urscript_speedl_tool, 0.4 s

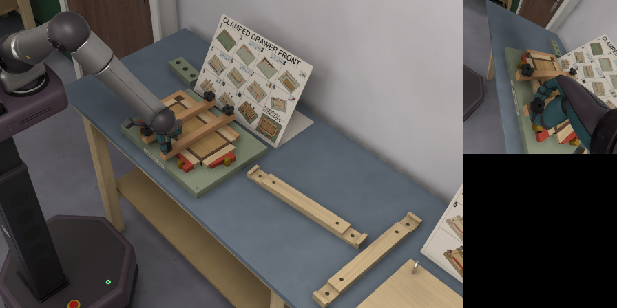R -212 1342 1375, 0 100 1, 1 -1 100, 33, tips 15 18 124, 23 66 125, 6 65 125, -10 40 61, -21 40 55. Base. Camera 1440, 0 71 70, 100 0 0

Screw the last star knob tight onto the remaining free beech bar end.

speedl(in_tool([-0.006, -0.001, 0.001, -0.01, -0.02, 1.48]), a=5)
rq_move(207)
set_thumb([0.000, 0.002, 0.000])
set_index([0.000, 0.000, 0.000])
set_middle([0.000, 0.000, 0.000])
set_ring([0.000, 0.002, -0.008])
set_little([-0.001, 0.000, -0.004])
set_base([0.000, 0.000, 0.000])
